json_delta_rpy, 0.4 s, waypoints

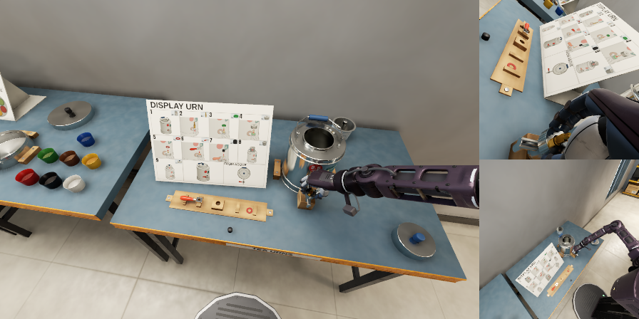R 487 -162 94, 8 5 -100, 46 88 8, 26, tips 11 18 104, 20 57 105, 5 57 105, -8 34 53, -18 33 48. Base. Camera 126 8 677, 62 10 -78, 15 -99 0

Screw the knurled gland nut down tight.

{"arm": {"position": {"x": 1.2, "y": -0.2, "z": 1.2}, "rotation": {"roll": 0.3, "pitch": -0.6, "yaw": -53.0}, "grip": 0.14, "thumb": {"thumb_x": 2.8, "thumb_y": 15.5, "thumb_z": -2.9}, "index": {"index_x": -1.4, "index_y": -6.3, "index_z": -1.5}, "middle": {"middle_x": 0.0, "middle_y": -7.0, "middle_z": -2.0}, "ring": {"ring_x": 0.1, "ring_y": -0.1, "ring_z": -2.9}, "little": {"little_x": 0.0, "little_y": 0.1, "little_z": -3.2}}, "base": {"forward": 0.1, "left": -0.1, "turn_left": 0.0}}
